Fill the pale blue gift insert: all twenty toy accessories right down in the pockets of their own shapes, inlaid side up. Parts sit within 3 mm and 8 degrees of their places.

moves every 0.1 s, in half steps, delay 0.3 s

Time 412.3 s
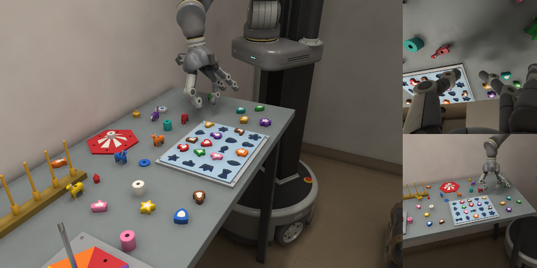C529 R502602488515598485570500572040t500467676i530623658m500531678r470623658e551463534

R396502527514506510500
R397514508510504509500
R407526497508504509500
R431524494506504506500
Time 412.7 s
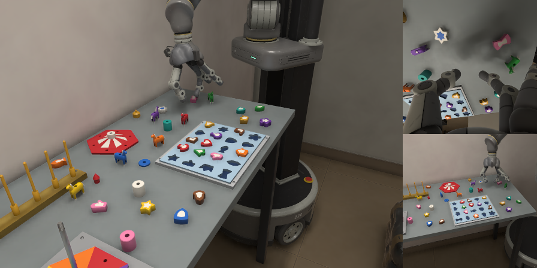C529 R488602505508599492573500569041t500467676i530625657m500531678r470625657e547464533

R456516493503502505500
R478508495
hold
hold
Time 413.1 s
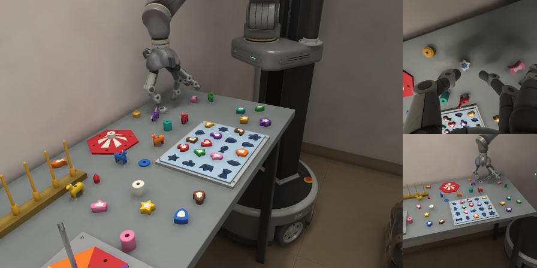C529 R466605507502600499575499566041t500467676i530625657m500531678r470625657e538473522

hold
hold
hold
hold
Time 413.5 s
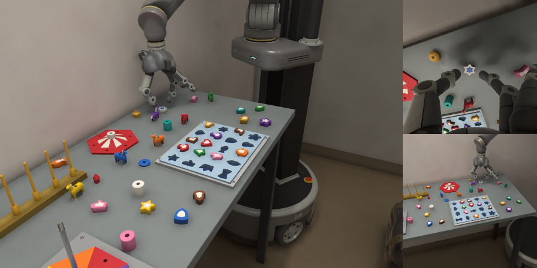C529 R462607506500600500575500566041t500467676i530625657m500531678r470625657e537475521

R500512500t500505500m500494500
R500524500
R498528499
R499522502t500505500m500494500
R500514500t500505500m500495500
